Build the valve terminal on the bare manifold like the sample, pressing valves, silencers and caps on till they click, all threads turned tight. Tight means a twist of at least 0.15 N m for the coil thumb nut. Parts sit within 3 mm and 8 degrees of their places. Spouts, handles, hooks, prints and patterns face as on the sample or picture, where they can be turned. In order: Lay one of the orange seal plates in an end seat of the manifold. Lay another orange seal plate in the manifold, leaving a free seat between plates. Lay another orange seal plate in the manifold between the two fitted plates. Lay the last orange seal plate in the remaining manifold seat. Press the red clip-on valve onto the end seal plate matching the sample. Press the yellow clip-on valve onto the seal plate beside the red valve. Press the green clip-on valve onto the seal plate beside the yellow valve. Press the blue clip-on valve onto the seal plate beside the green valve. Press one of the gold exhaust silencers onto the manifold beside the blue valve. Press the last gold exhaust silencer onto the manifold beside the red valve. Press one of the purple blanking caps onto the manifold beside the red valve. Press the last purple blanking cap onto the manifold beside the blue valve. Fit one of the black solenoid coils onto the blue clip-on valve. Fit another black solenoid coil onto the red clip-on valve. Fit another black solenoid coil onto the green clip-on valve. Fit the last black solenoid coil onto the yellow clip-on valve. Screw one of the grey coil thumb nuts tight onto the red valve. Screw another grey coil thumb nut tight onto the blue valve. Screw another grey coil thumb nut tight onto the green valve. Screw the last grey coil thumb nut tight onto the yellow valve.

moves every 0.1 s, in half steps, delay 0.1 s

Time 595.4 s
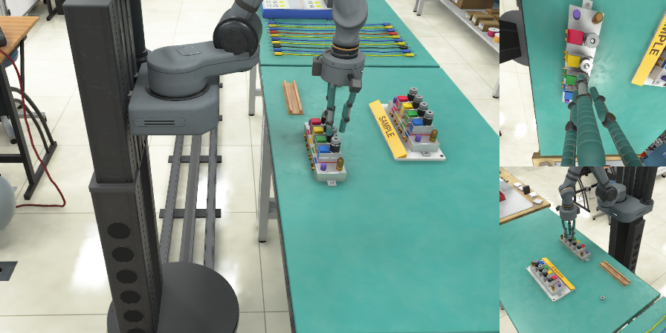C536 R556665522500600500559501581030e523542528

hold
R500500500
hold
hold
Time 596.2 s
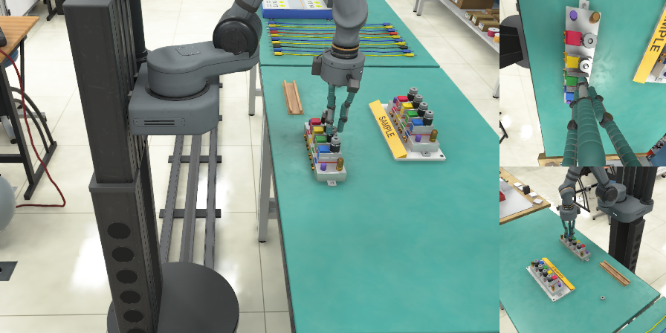C536 R556665523499600500568501574021e523542528

R501500498499604498500
R501500498500604500500
R501500498500604500500
R501500498499604498500
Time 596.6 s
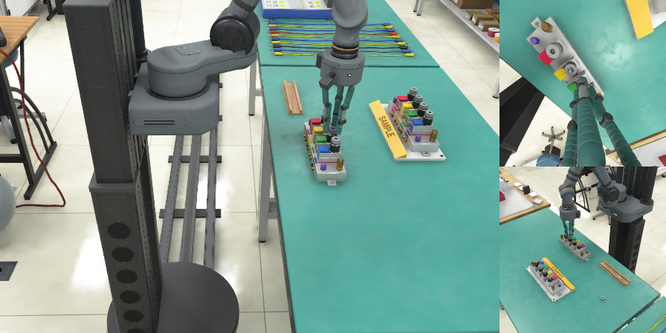C536 R556665523499600500600501507021e523543530

R501500498499604498500
R501500498500604500500
R501500498500604500500
R501500498499604498500
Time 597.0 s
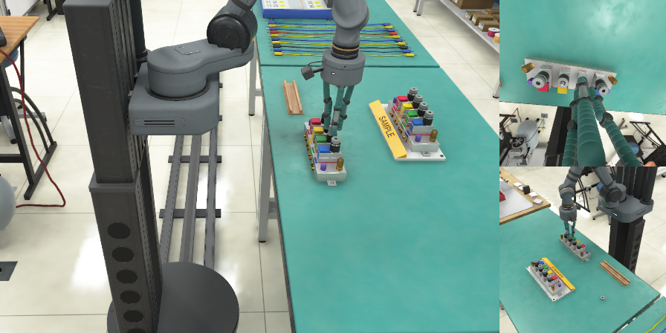C536 R556665522499600500576501435021e522544531

R501500498498602499500
R502500499498602501500
R502500499499604498500e491506511
R500500500499604498500
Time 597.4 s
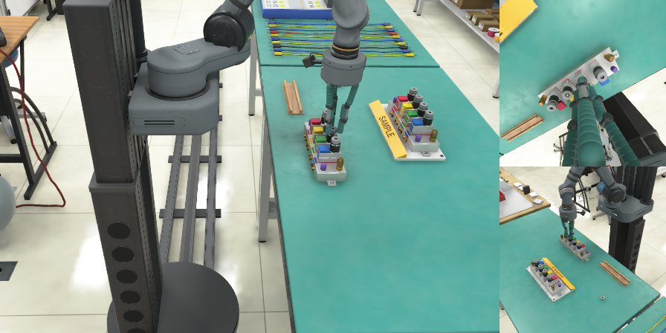C536 R556665522499600500509500400021e522545532

R500500500498604499500
R502500499498604501500
R502500499500604500500
R502500499499602498500
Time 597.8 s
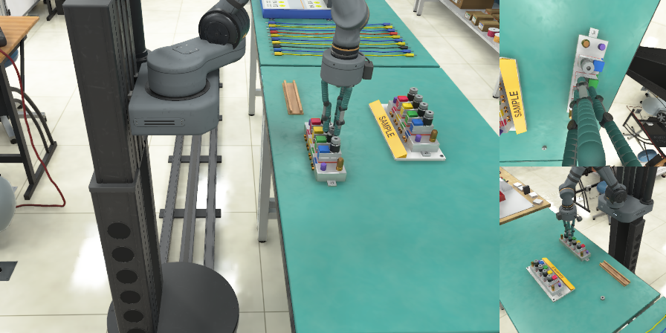C536 R556665522499600500436499423021e520546534

R502500499498602499500
R502500499498604501500
R502500499500604500500
R502500499498604499500
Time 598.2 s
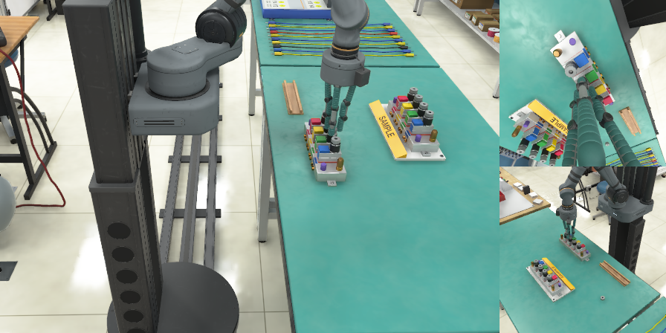C536 R556665522499600500401499490021e520547535

R502500499498604499500
R502500499500604500500
R502500499500604500500
R502500499498602501500
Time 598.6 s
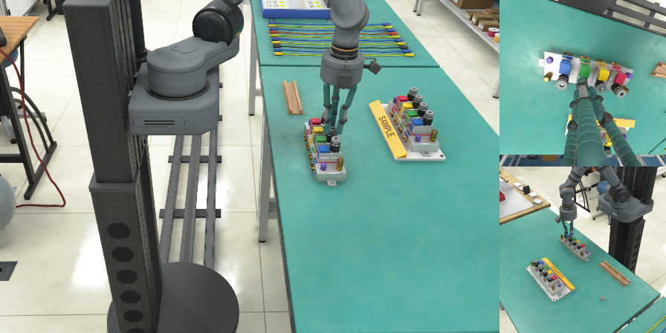C536 R556665522499600500422499563021e519547535

R502500499498602501500
R504500499500604500500
R503500497500604500500
R503500497498584501500e493508506
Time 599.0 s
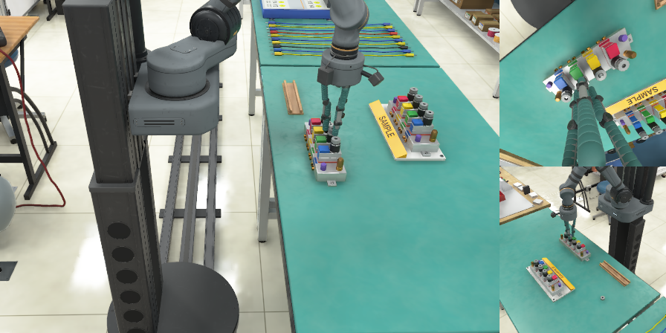C536 R556665522499600500488500599021e518548536

R503500497498544501500
hold
R503500497500502500500
hold
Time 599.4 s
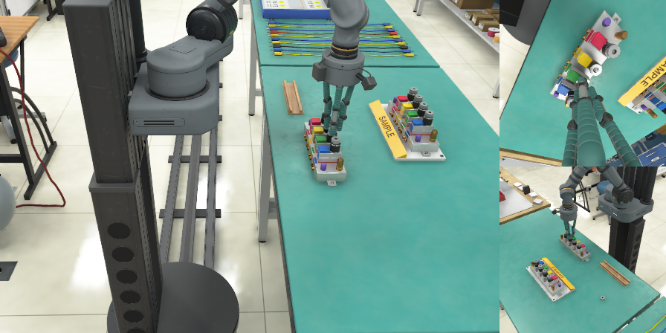C536 R556665523499600500517500599021e517549537

hold
R500500500500500500500
hold
hold
hold
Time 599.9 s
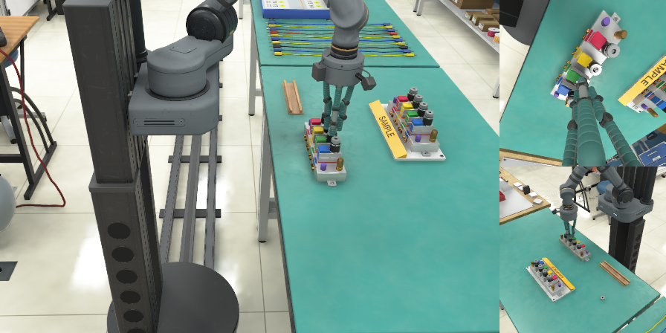C536 R556665523500600500518500598021e517549537

R500500500500498500510
R500500500500498500509
hold
hold
R500500500500486500500
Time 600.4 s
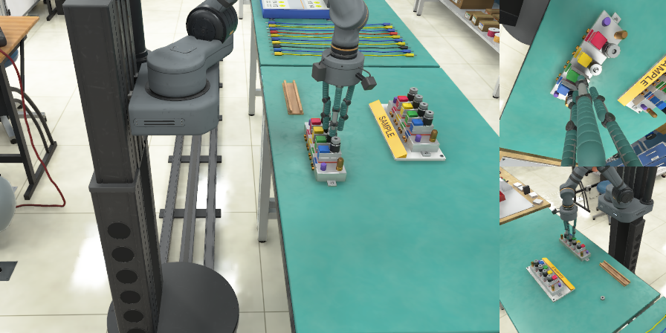C536 R556665522500600500517500599030e517549537

R501500498500444500500
R501500498501406502500
R502502499501392502500
R500502500500390500500
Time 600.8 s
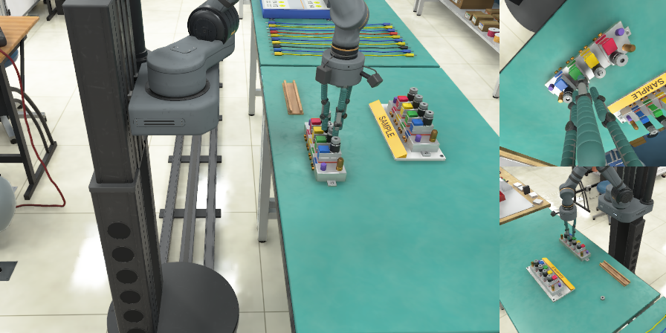C536 R556665522499600500479500598030e518549536

R500500500500388500500
R500498500500388500500
R500500500500390500500
R500500500500390500500
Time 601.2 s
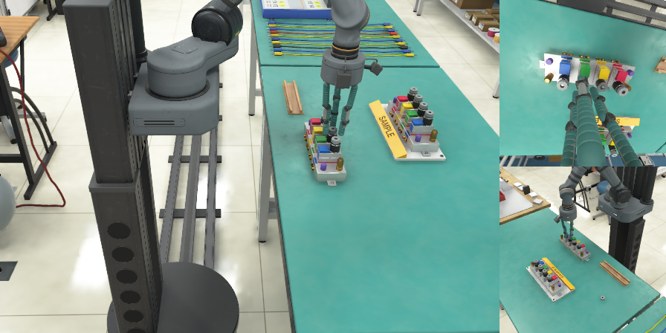C536 R556665522499600499414500551030e519548536

R500500500501390502500
R500500500501390502500
R500500500500388500500
R500500500502388499500
